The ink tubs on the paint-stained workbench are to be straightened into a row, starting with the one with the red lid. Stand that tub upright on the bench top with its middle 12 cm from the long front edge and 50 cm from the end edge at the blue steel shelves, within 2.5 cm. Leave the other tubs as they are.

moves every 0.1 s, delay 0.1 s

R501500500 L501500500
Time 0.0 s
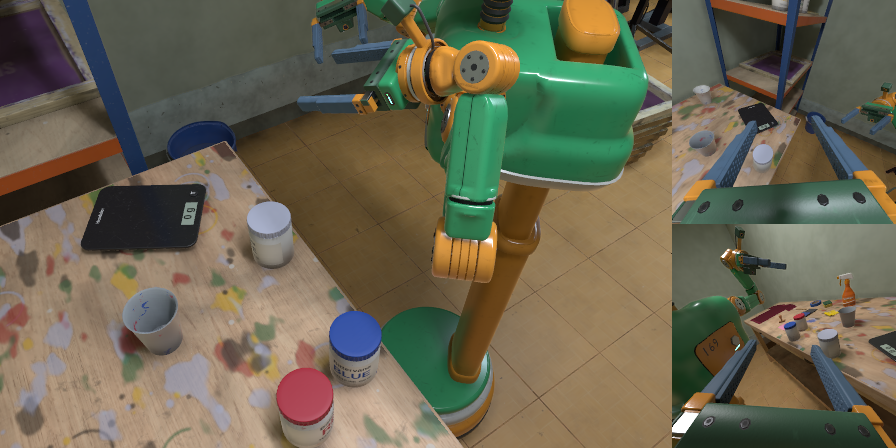C548 R501629472505514401410544502080e543646533 L493600402426541553549478584080e536620347

L502504495500498499500
L503510487499495498500
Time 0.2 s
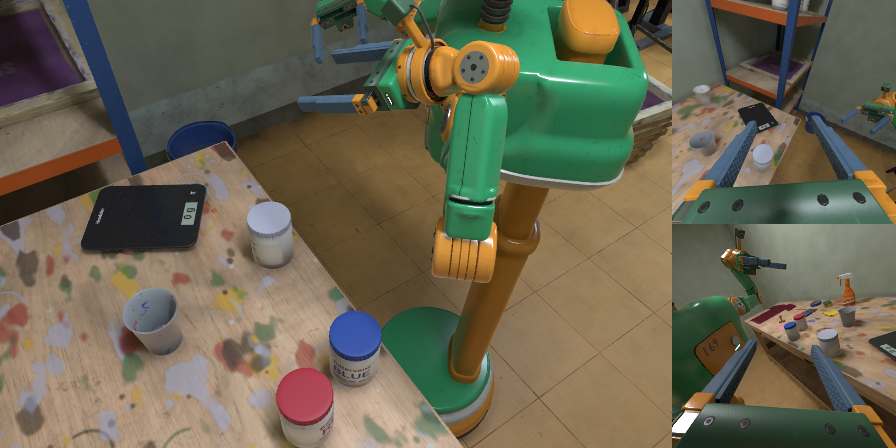C548 R501629472505514401410544502080e543646533 L493600402426541553548477585080e536620347

L503518477498491497500
L504526469497488495500
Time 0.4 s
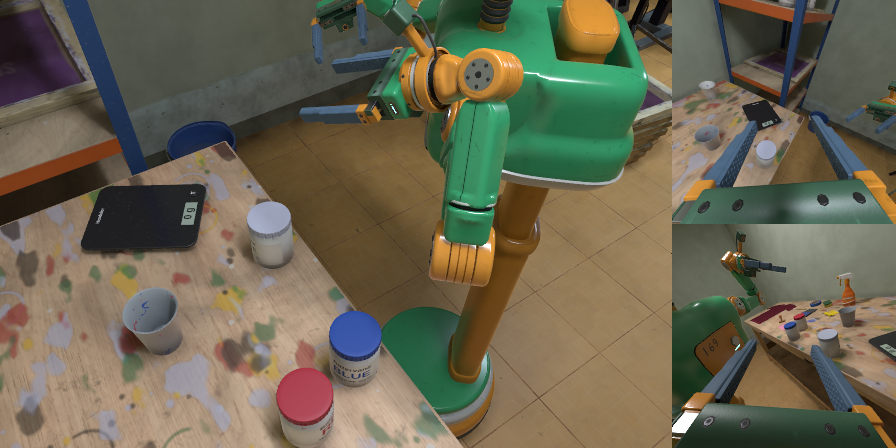C548 R501629472505514401410544502080e543646533 L494603398424543549544477587080e536622347

L505530464496486493500e502520503
L504532461496485493500e515522503
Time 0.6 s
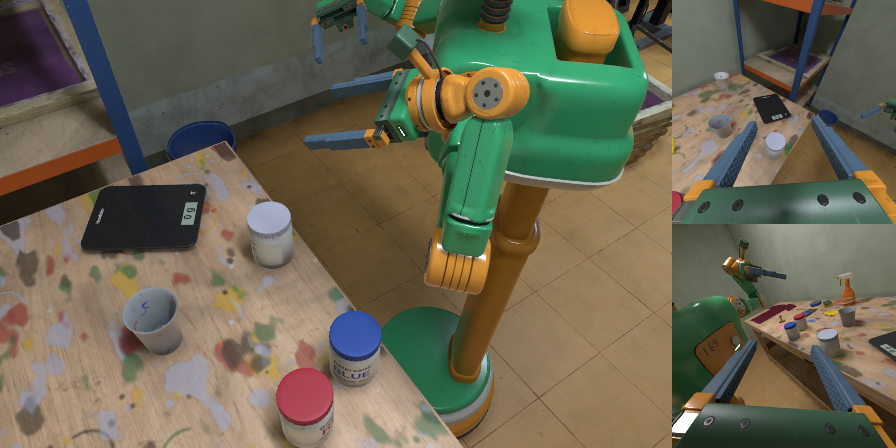C548 R501629472505514401410544502080e543646533 L494609391422547541534478591080e536626348

L504532460496484493500e528523503
L505533459495483492500e534521504
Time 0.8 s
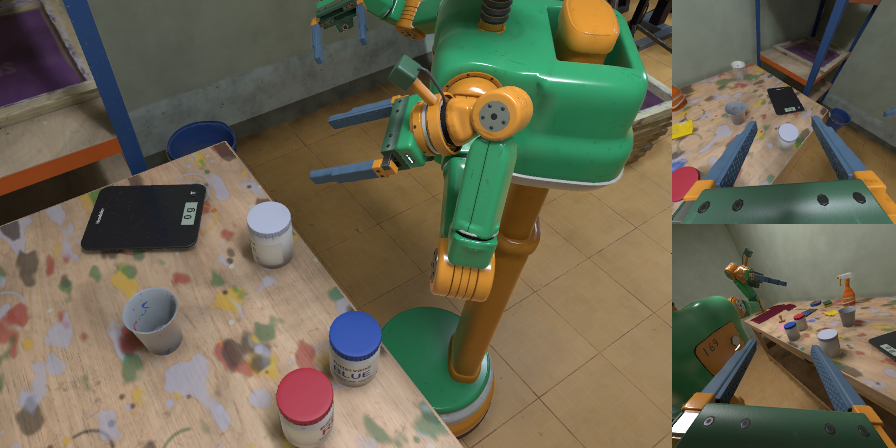C548 R501629472505514401410544502080e542646533 L495616382420551531523478595080e538632349

L506534459495483492500e534520508
L505534460495484493500e534519512
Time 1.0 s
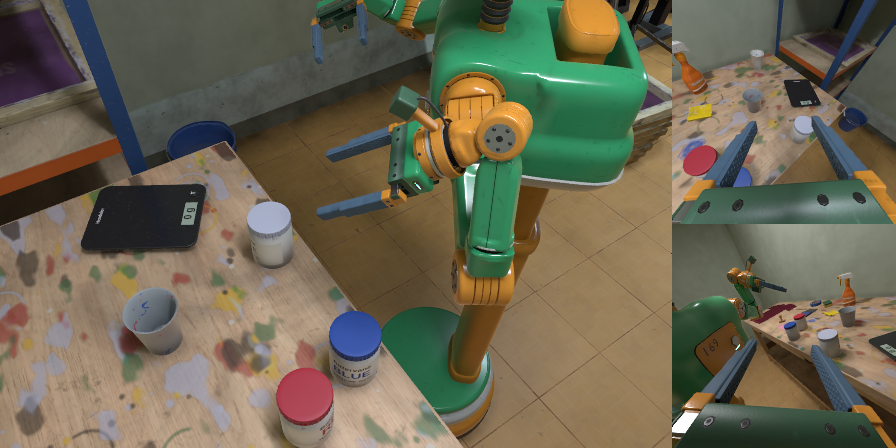C548 R501629472505514401410544502080e542646533 L496624373420556519509480598080e546637350

L504534460495484493500e536516514
L505534460495483492500e538511514
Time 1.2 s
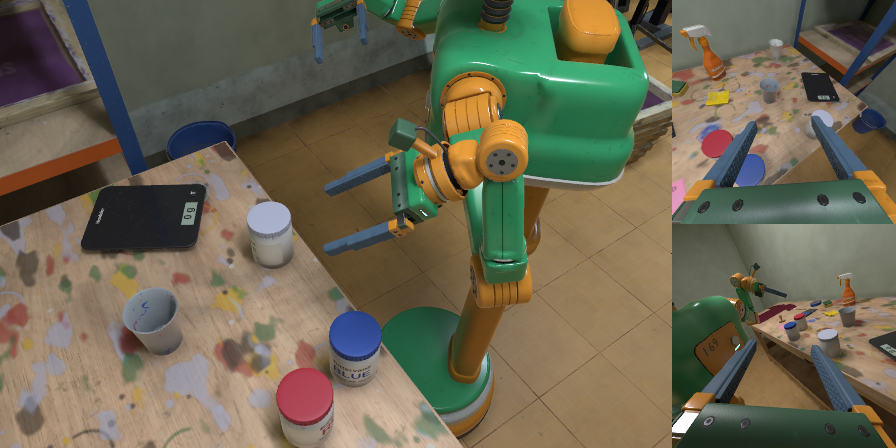C548 R501629472505514401410544502080e542646533 L496631365421561509497482598080e553642353

L506535461495483492500e539505516
L506535461495484493500e535501516
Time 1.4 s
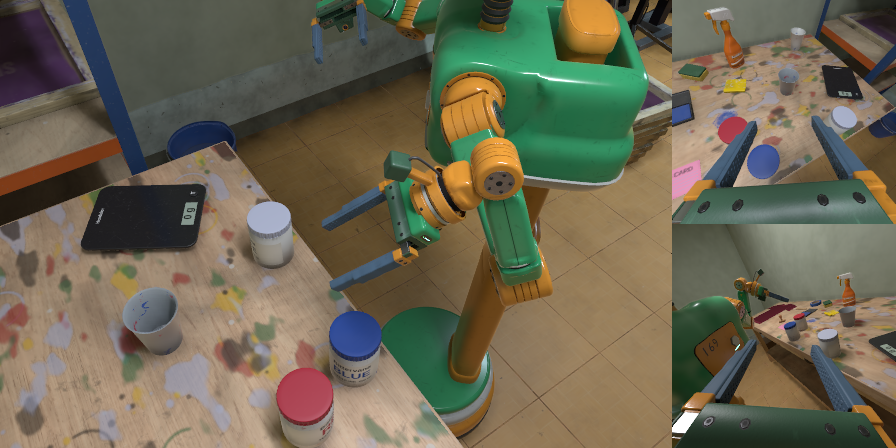C548 R501629472505514401410544502080e542646533 L497639356424565498484485598080e561645356

L505536462495484493500e524503514
L504536463495483493500
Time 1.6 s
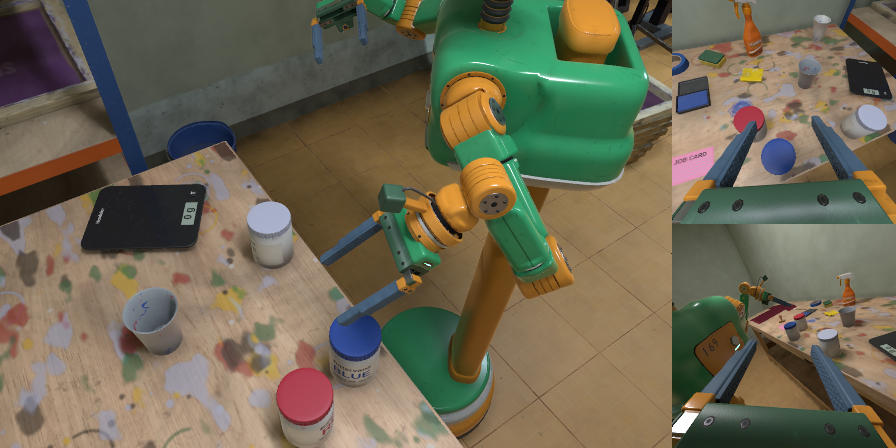C548 R501629472505514401410544502080e542646533 L498646348429569487472489596080e569645360

L504534467495484494500
L503532473495486494500e500510508
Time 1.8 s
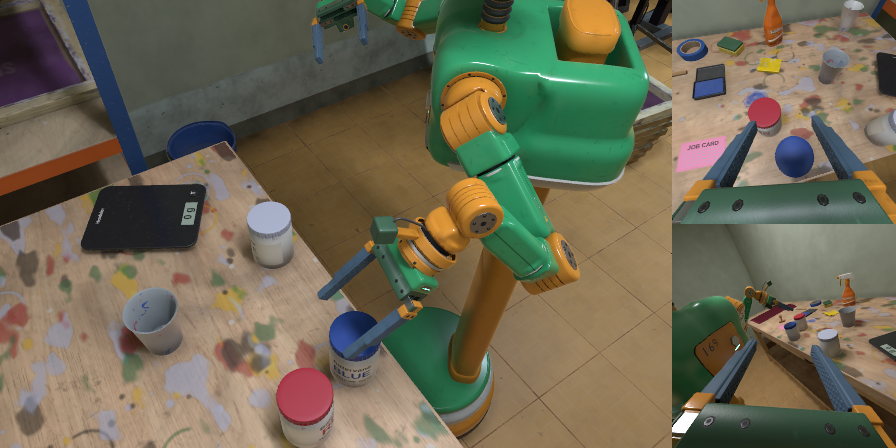C548 R501629472505514401410544502080e542646533 L498654340434572477461493592080e572647362

L501526480496489495500
L500518487498493497500
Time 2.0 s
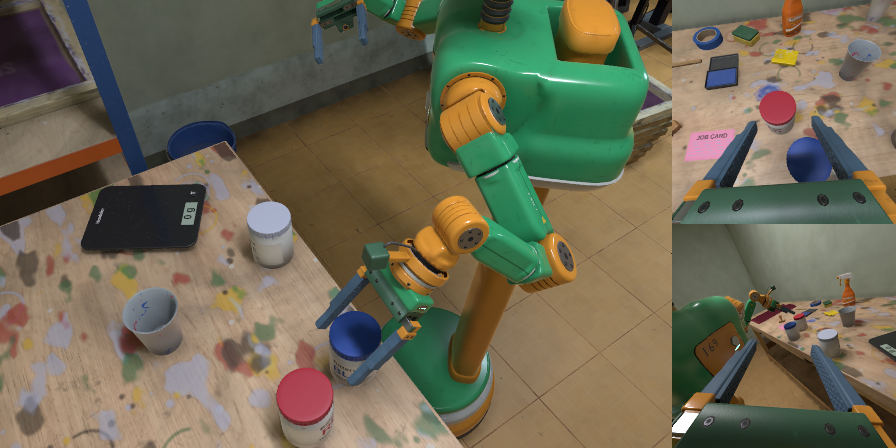C548 R501629472505514401410544502080e542646533 L498661335440574469452498588080e572649364

L500511492499496498500
L500506497499498499500
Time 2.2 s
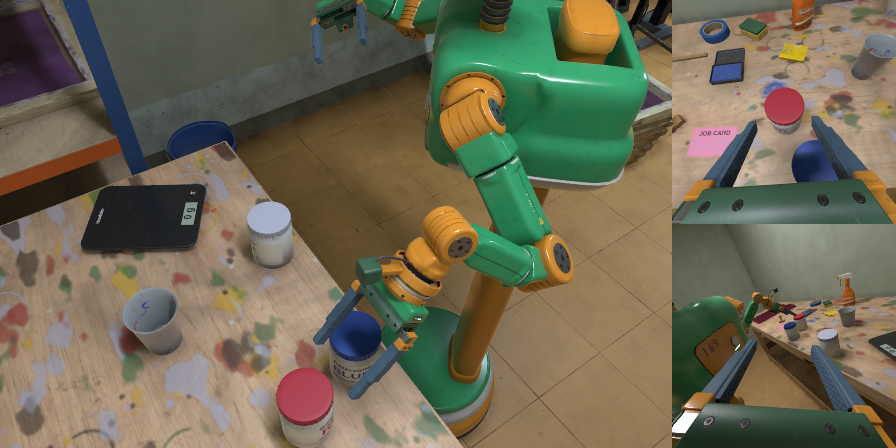C548 R501629472505514401410544502080e542646533 L498664332443575466448499586080e571650365

hold
L501500500
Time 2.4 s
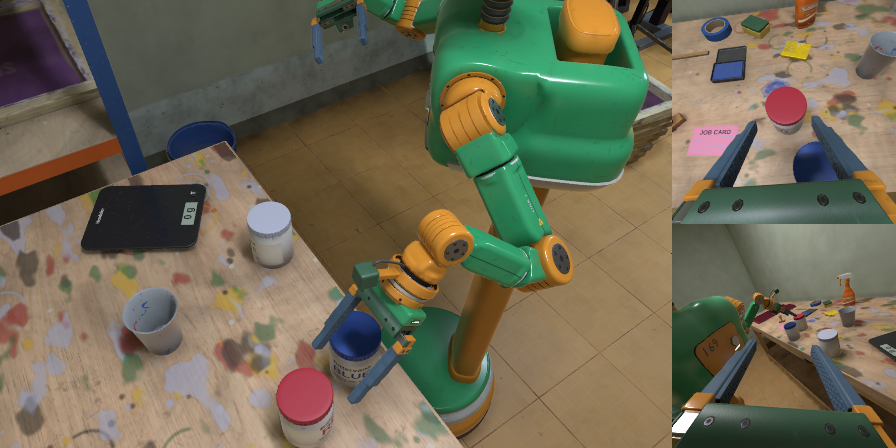C548 R501629472505514401410544502080e542646533 L498665332443575465447500585080e571650365

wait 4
L502500501
hold
hold
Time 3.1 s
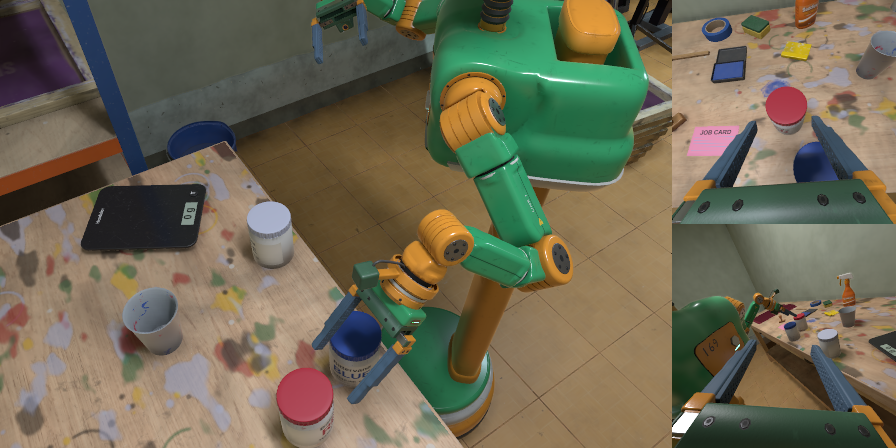C548 R501629472505514401410544502080e542646533 L498666332443575465447500585080e571650365

L501501500
L498507500
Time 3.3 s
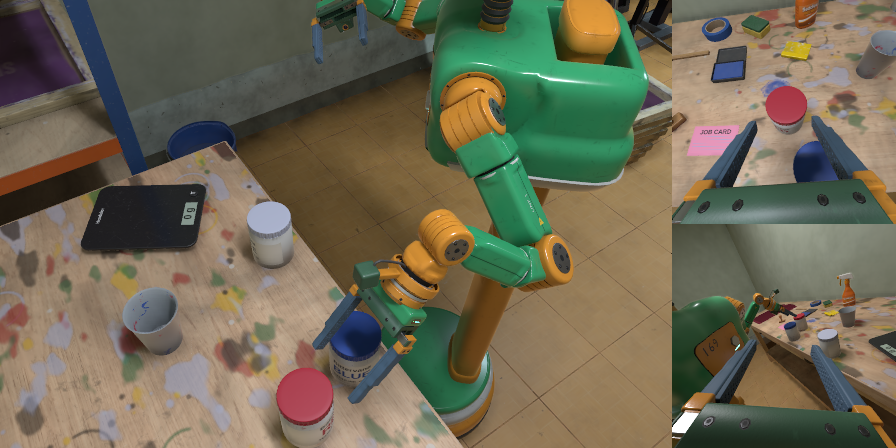C548 R501629472505514401410544502080e542646533 L498666332443575465447500585080e571650365

L494513500
L492515499
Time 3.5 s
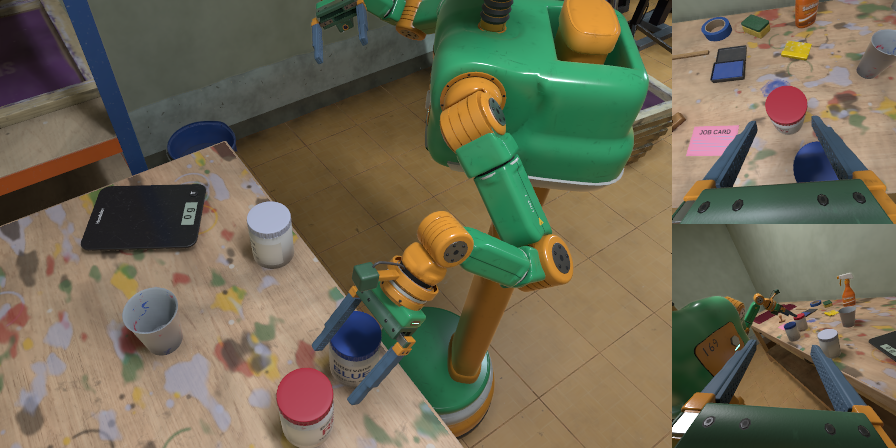C548 R501629472505514401410544502080e542646533 L497667332443575465447500585080e571650365

L492515497
L491512495
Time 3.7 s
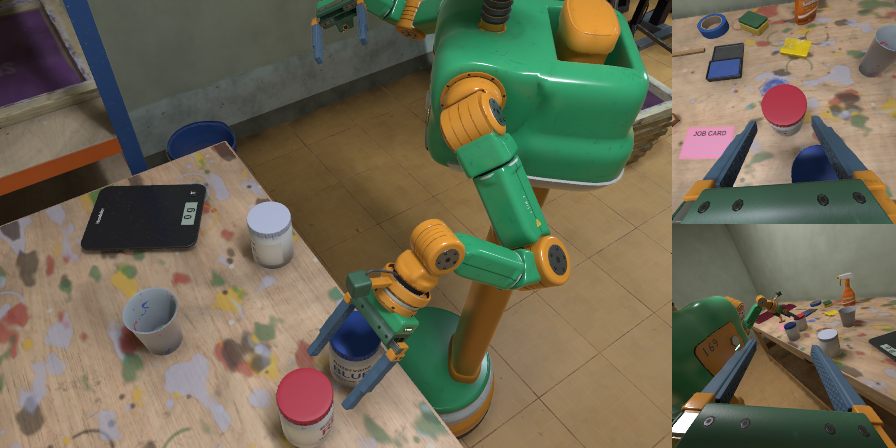C548 R501629472505514401410544502080e542646533 L495670332443575465447500585080e571652366

L491508495
L491504495
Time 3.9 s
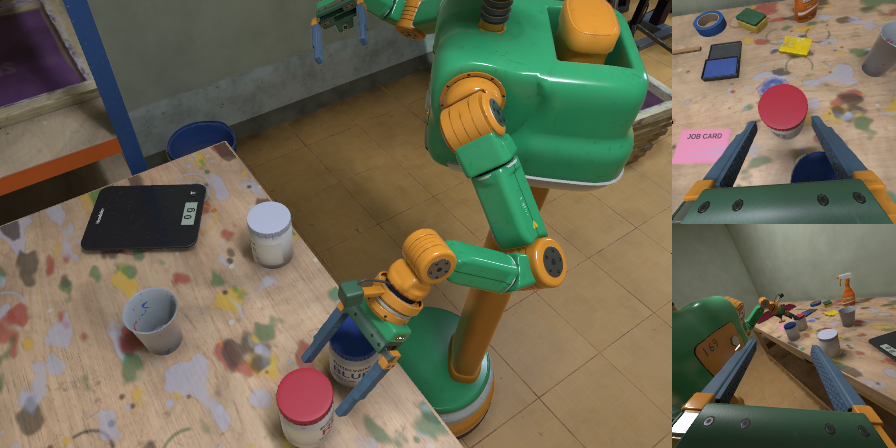C548 R501629472505514401410544502080e542646533 L493673330443575465447500585080e569652366

L492501495
L494499495
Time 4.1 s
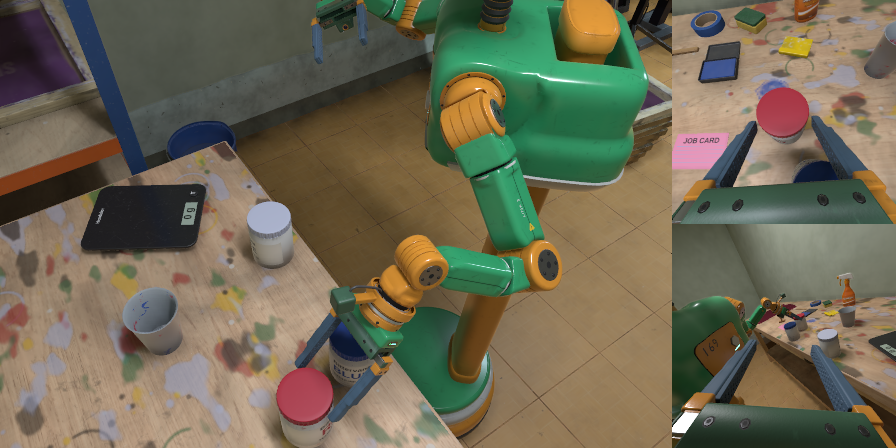C548 R501629472505514401410544502080e542646533 L491675329443575465447500585080e568652365

L496499497
L498499499
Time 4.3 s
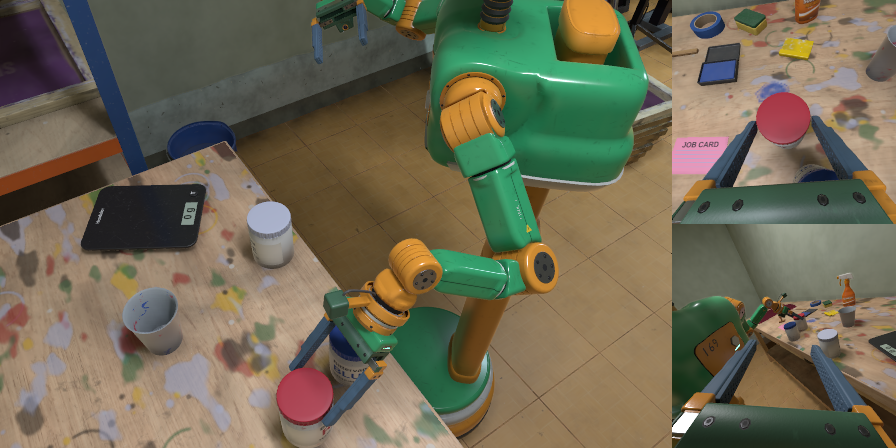C548 R501629472505514401410544502080e542646533 L489675328443575465447500585080e566652364

hold
hold
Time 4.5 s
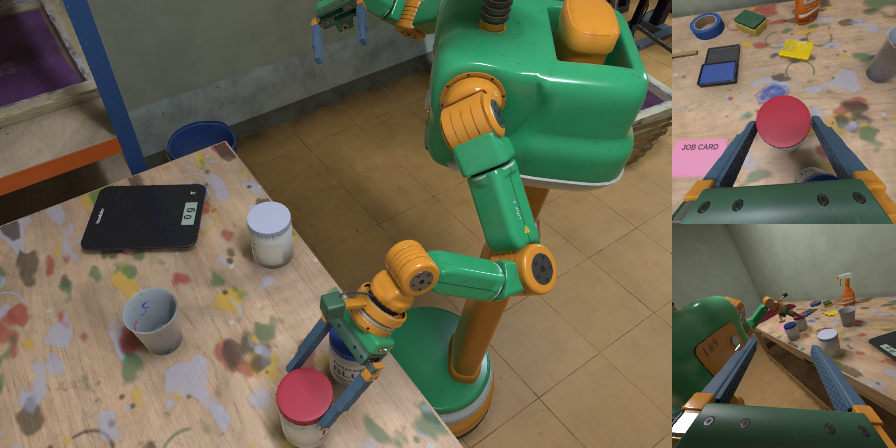C548 R501629472505514401410544502080e542646533 L488674327443575465447500585080e565652363

L501500500499500500460
L501500500500500500460
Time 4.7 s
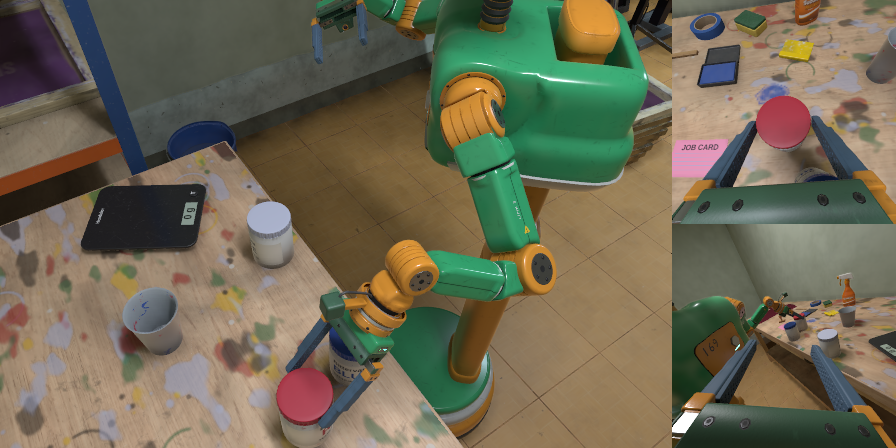C548 R501629472505514401410544502080e542646533 L488674327443574465447500585080e565652363

L501500501500500500460
L501500501500500500490
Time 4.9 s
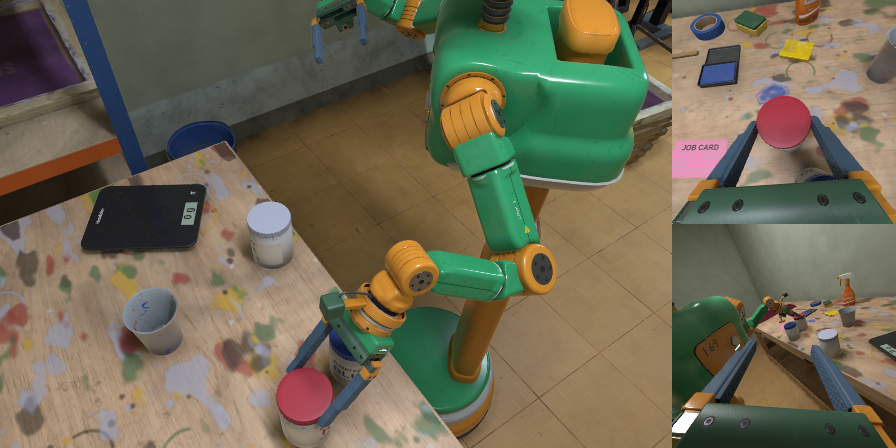C548 R501629472505514401410544502080e542646533 L488674327443574465447500585075e565652363

L501499501500500500490
L501496501500500500490
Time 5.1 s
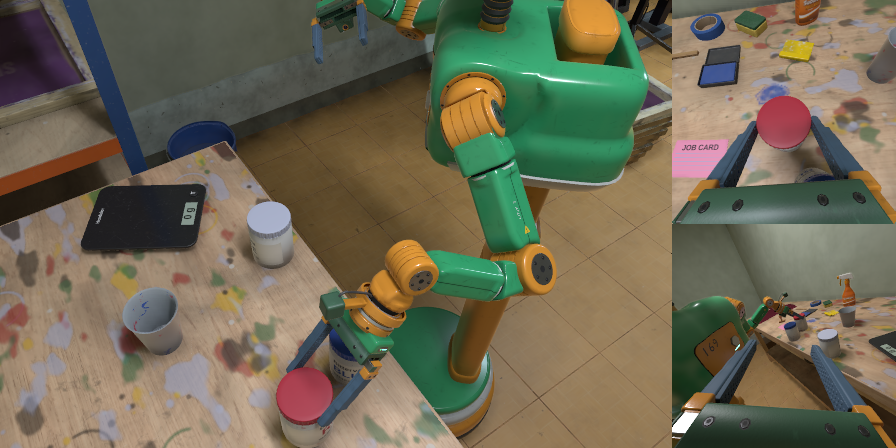C548 R501629472505514401410544502080e542646533 L488674327443574465447500585075e565652363

L501492501
L501487500
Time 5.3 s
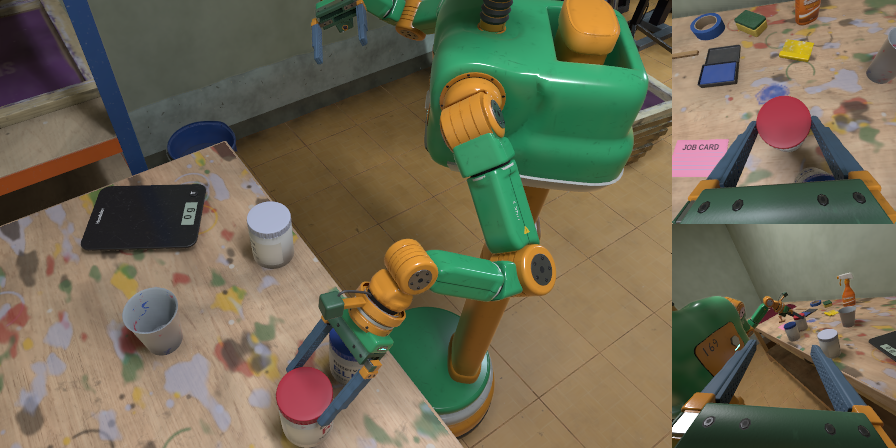C548 R501629472505514401410544502080e542646533 L488674327444575465447500585075e565652363

L502485501
L502485502
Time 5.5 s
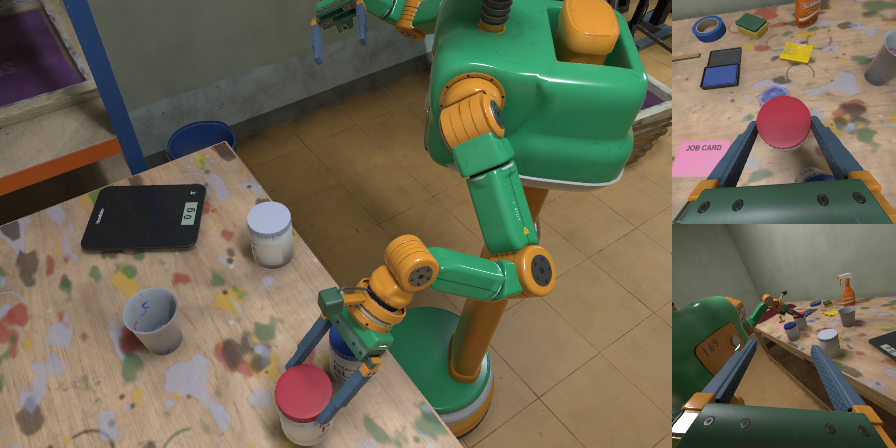C548 R501629472505514401410544502080e542646533 L488671327444575465447500585075e565651362

L501489501
hold
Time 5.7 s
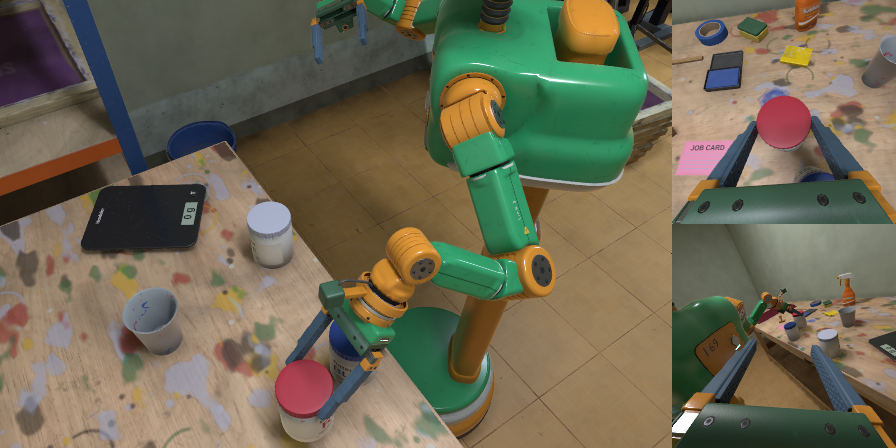C548 R501629472505514401410544502080e543646533 L488668327444575465447500585075e564650361

L501498501500500501500
hold
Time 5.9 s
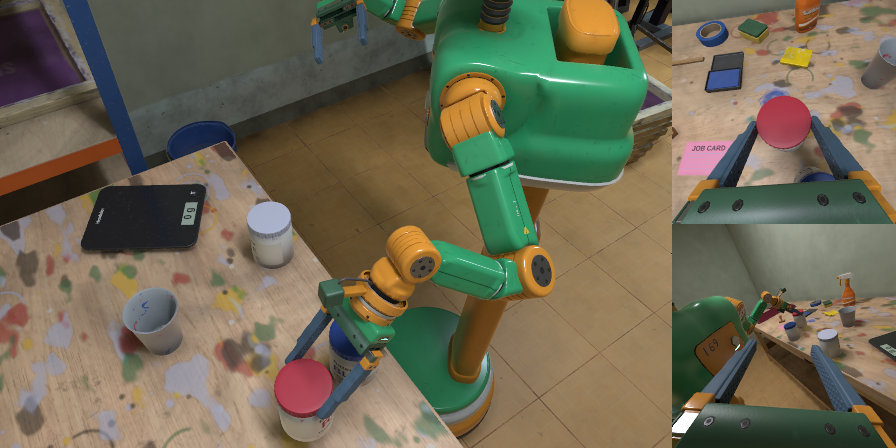C548 R501629472505514401410544502080e543646533 L488668327444575465447500585075e564649360

hold
L501498501
hold
L499498503499501501500
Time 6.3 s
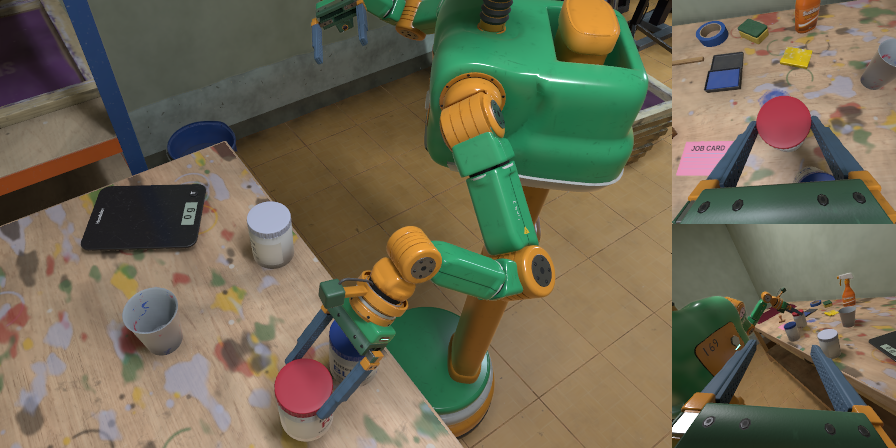C548 R501629472505514401410544502080e543646533 L488668327443575465447500585075e564650360

L494498505499504501500
L488498509500507500500
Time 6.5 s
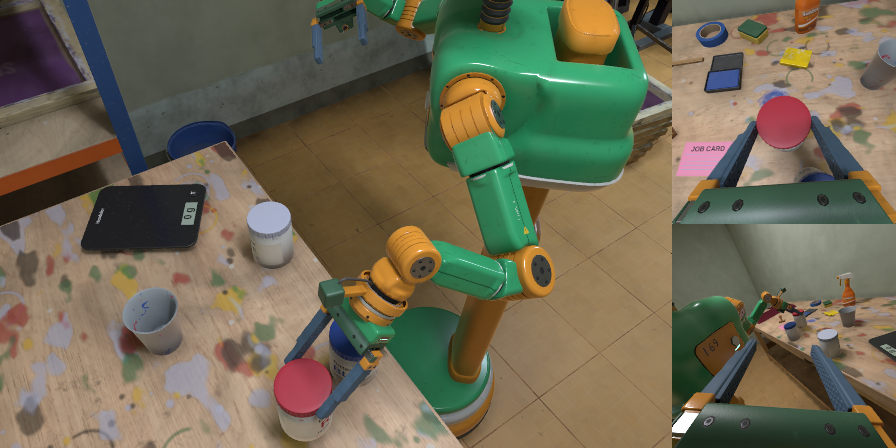C548 R501629472505514401410544502080e543646533 L488668328443574465448500585075e564650360

L484497515500510500500
L482497522500513500500
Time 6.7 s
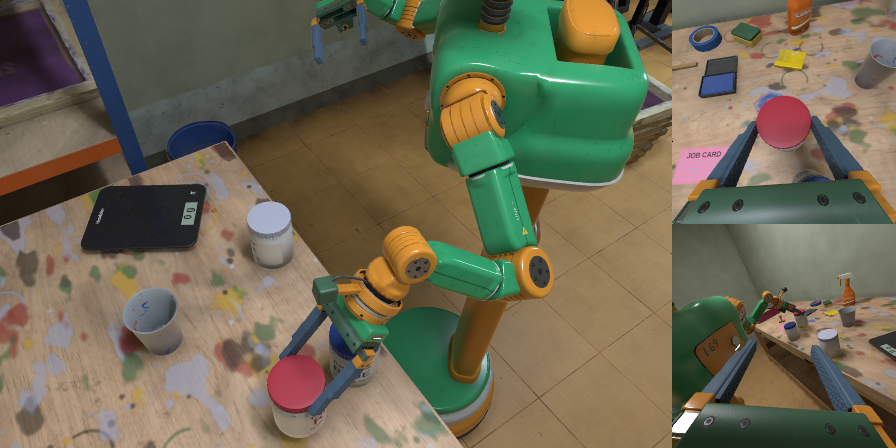C548 R501629472505514401410544502080e543646533 L485668329441574468452500588075e562649359

L483497530500516500500
L486497536500517501500
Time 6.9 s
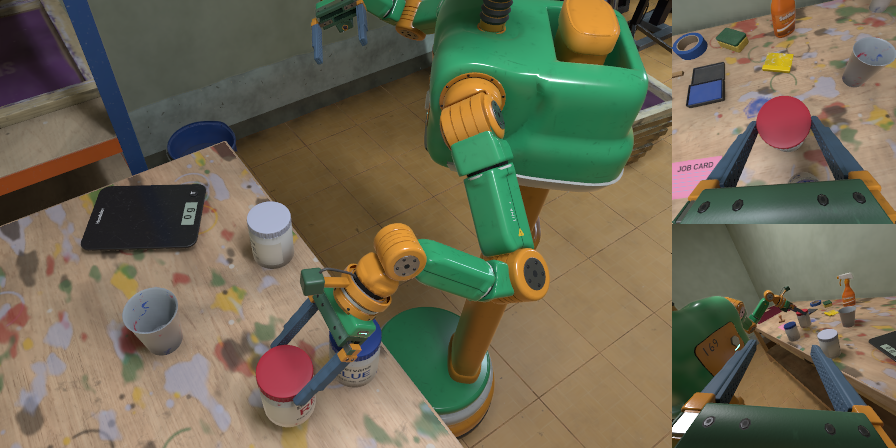C548 R501629472505514401410544502080e543646533 L480667334439575474461500592075e560648358

L491497539501518501500
L496498540501518500500
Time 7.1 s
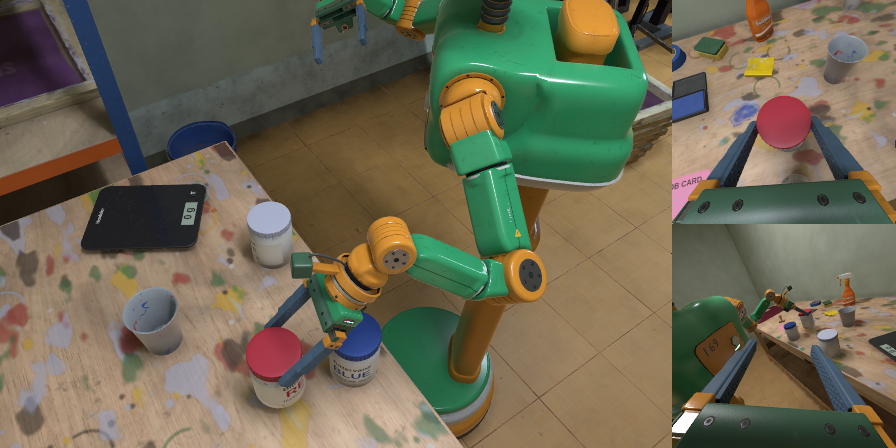C548 R501629472505514401410544502080e543646533 L477667341436574482473500596075e559648358

L500500540500518500500
L503502537500517501500
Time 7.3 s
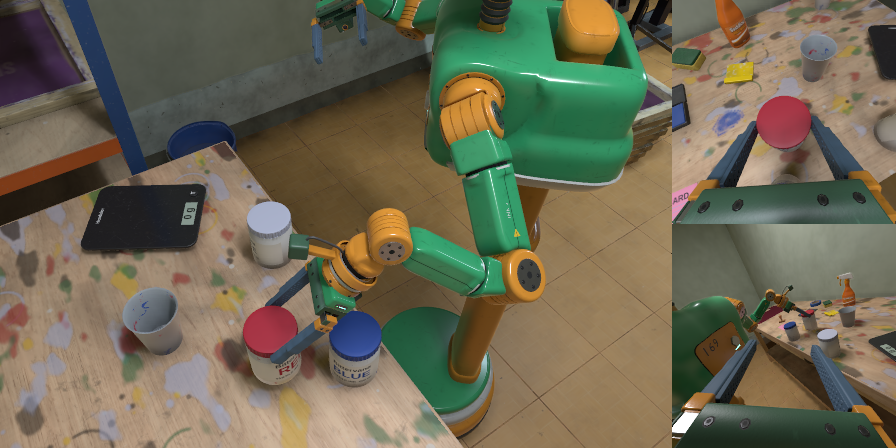C548 R501629472505514401410544502080e543646533 L476667350434575491486500599075e559648357

L505503534500515501500
L506505529500513500500
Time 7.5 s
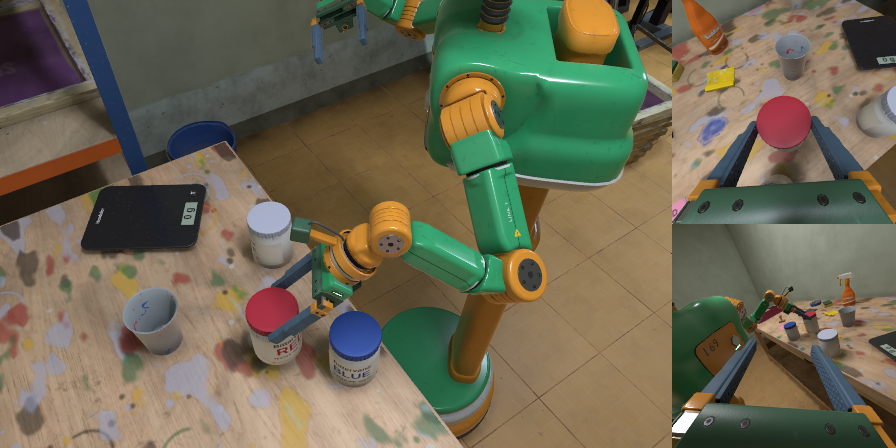C548 R501629472505514401410544502080e543646533 L476667358433574499499500600075e560649358

L506507524501512500500
L506510517501509500500
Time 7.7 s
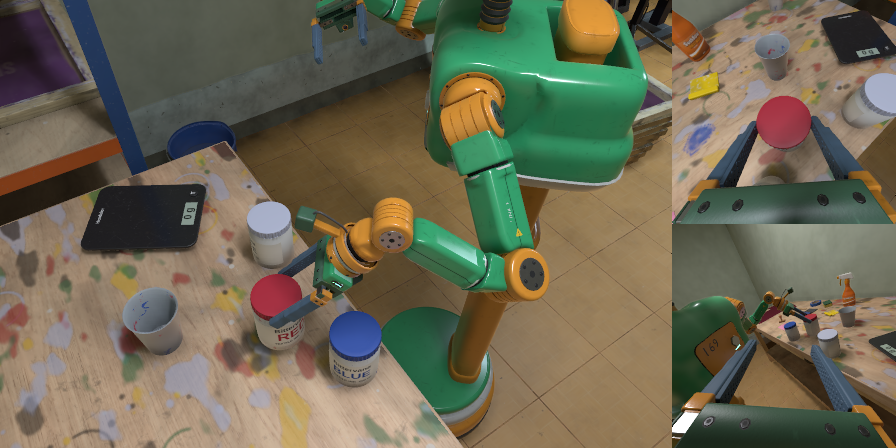C548 R501629472505514401410544502080e543646533 L477668364433574505509501600075e561649359

L505512510500506500500
L504511506500504500500
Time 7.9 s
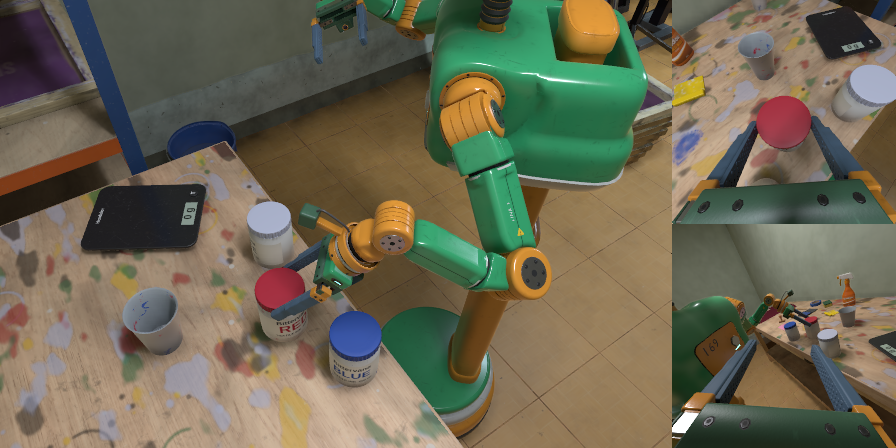C548 R501629472505514401410544502080e543646533 L478671368434574511516500599075e563650360

L502508502
L502505501500500499510
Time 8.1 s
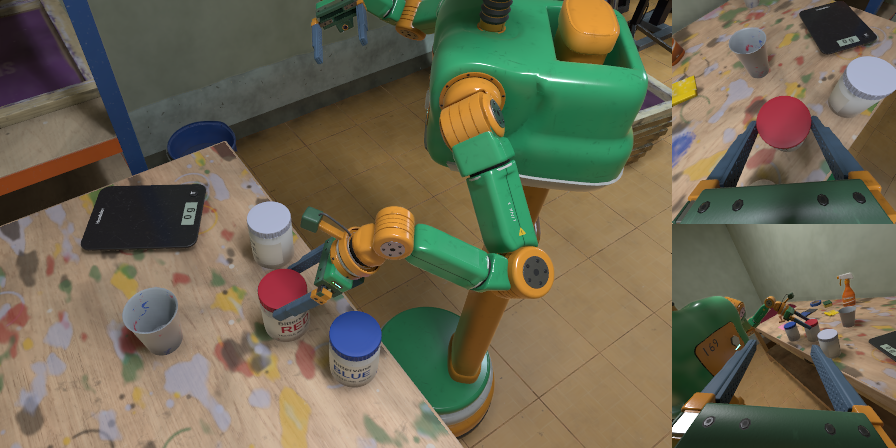C548 R501629472505514401410544502080e543646533 L478674370434574513520500598075e564651362

L502505500
L500503499
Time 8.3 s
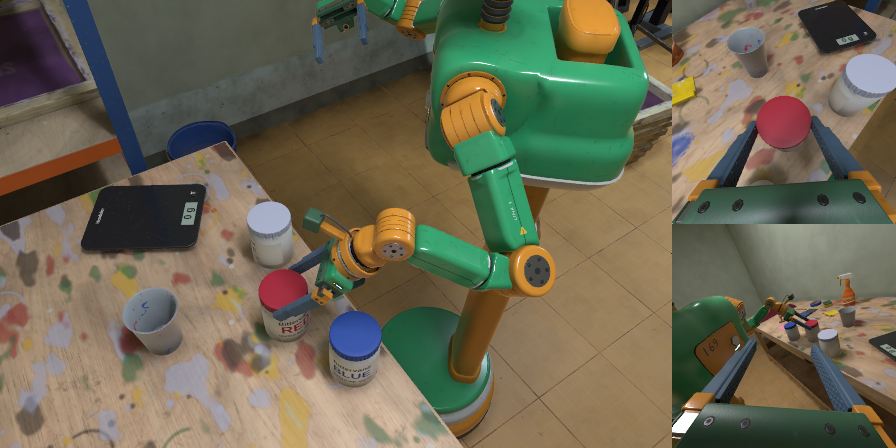C548 R501629472505514401410544502080e543646533 L478674370434574513520501598079e564651362

hold
hold
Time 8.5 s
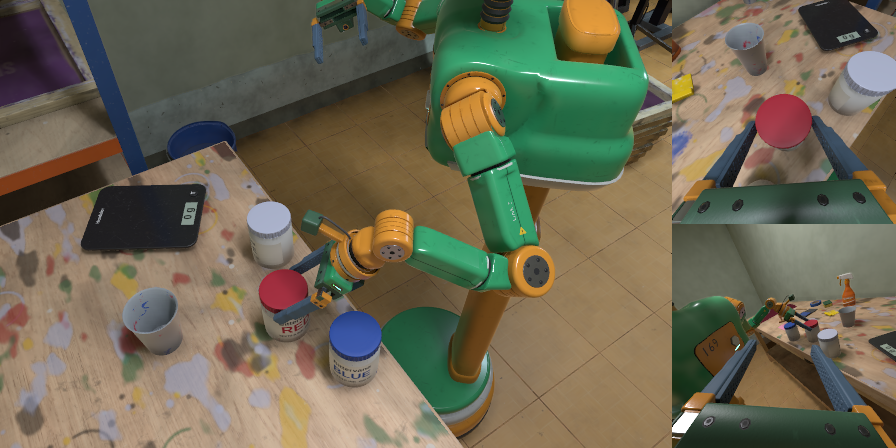C548 R501629472505514401410544502080e542646533 L478675370435575513520500598080e564651362

hold
hold
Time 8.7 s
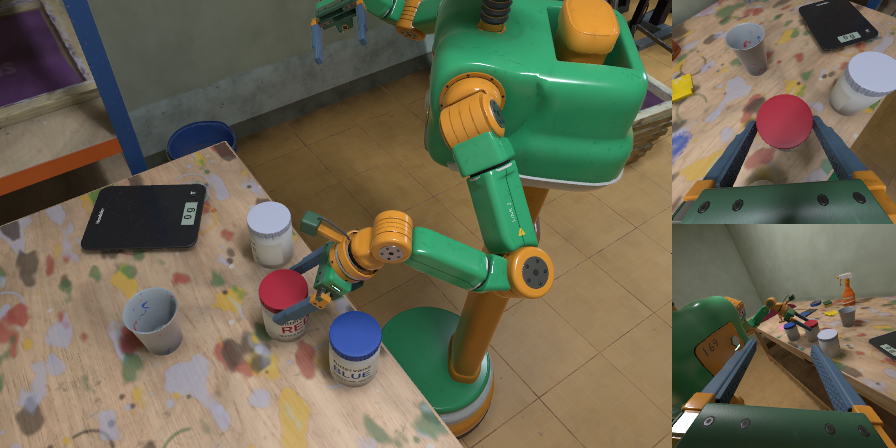C548 R501629472505514401410544502080e542646533 L478675369435575513520500598080e564651362

hold
hold
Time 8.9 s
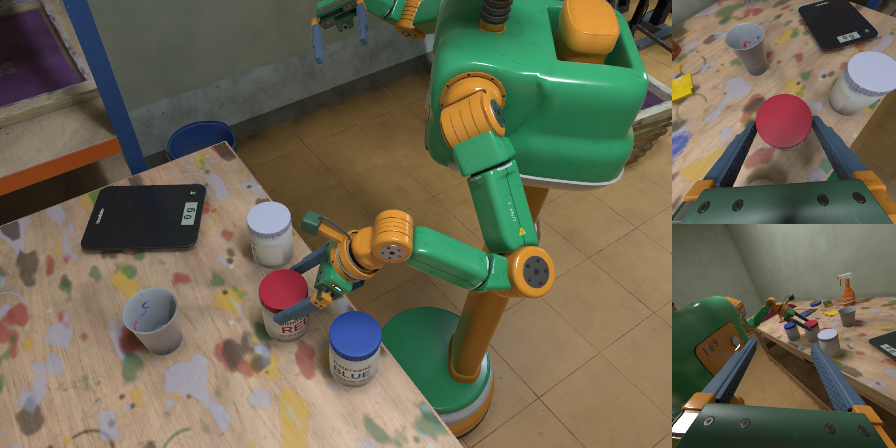C548 R501629472505514401410544502080e542646533 L478675370435575513520500598080e564651362

L505500499
L509500498
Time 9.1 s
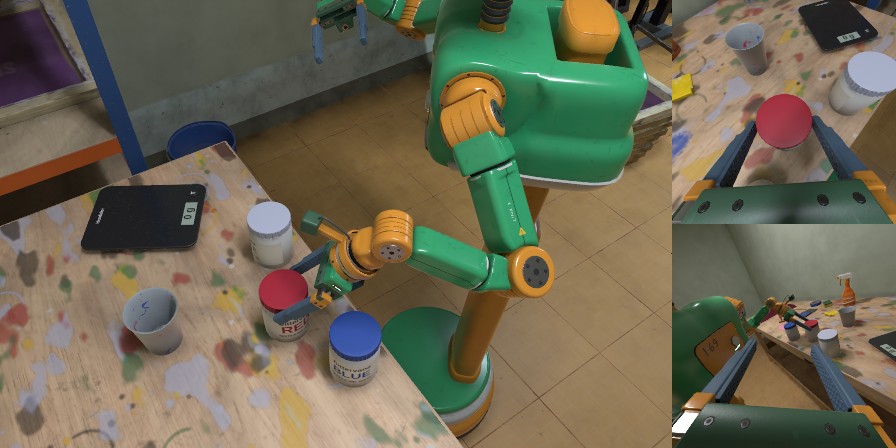C548 R501629472505514401410544502080e542646533 L478675370435575513520500598080e564651362

L514497498
L519493497
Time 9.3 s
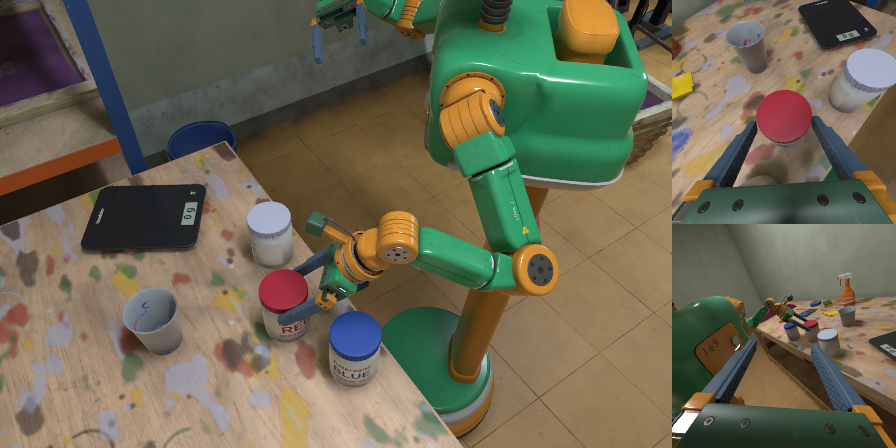C548 R501629472505514401410544502080e542646533 L481675369435575513520500598080e566651363

L520486497
L520478497
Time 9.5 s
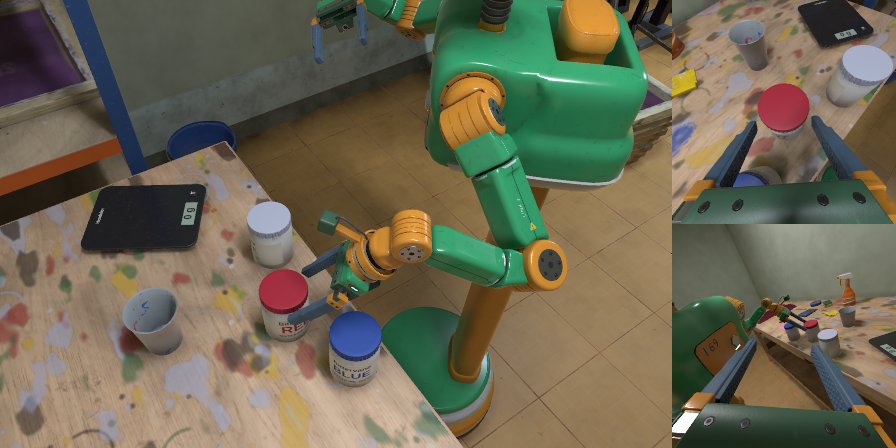C548 R501629472505514401410544502080e542646533 L485673368435574513520500598080e569651364

L520470496500500500500e509488496
L519465496
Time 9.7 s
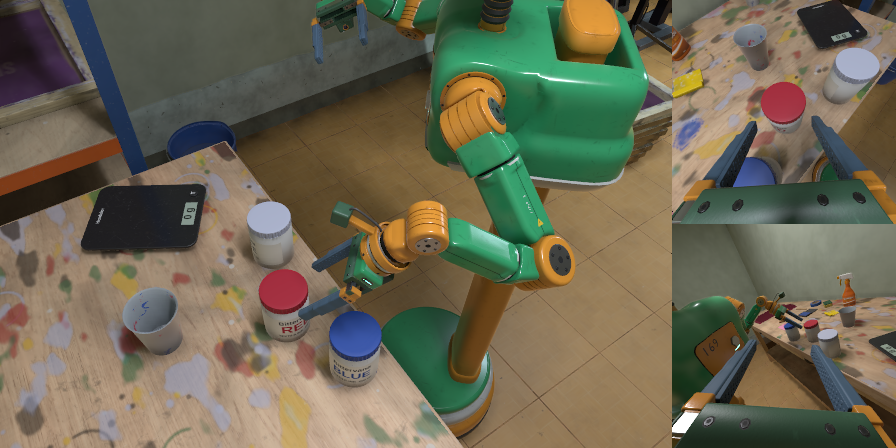C548 R501629472505514401410544502080e542646533 L489667367435575513519500598080e571649364

L515468498
L510475499501501501500
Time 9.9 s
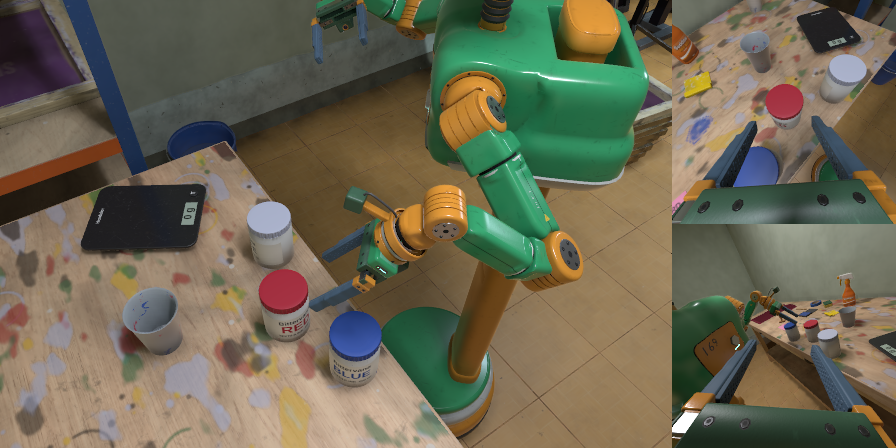C548 R501629472505514401410544502080e542646532 L494660366435575512519500598080e573646363

L505487500
L502496501500500500500
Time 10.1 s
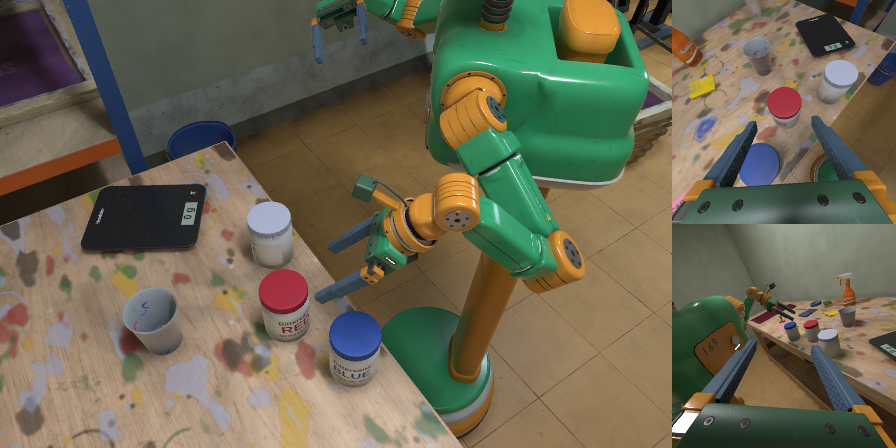C548 R501629472505514401410544502080e542646532 L495655366434574513520500598080e572645361

hold
hold
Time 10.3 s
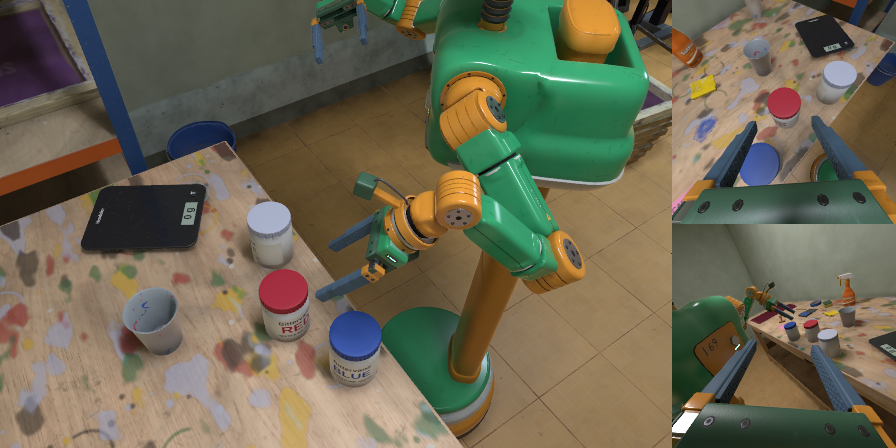C548 R501629472505514401410544502080e543646532 L495655366435574513520500598080e572644361

hold
hold
